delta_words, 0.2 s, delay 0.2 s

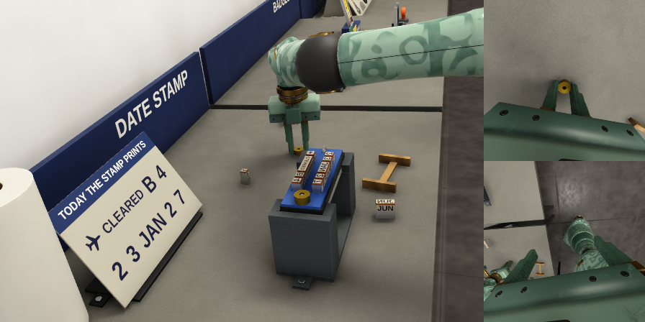R 551 172 1124, 1 100 0, 98 -1 -21, 110. L 59 517 1009, 0 100 0, 99 0 -17, 22. Base. Camera 535, -7 47 88, 99 14 0

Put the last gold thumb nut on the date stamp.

R right 0 L right 1 up 26 near 25 ccw 11 close 10 B500500500
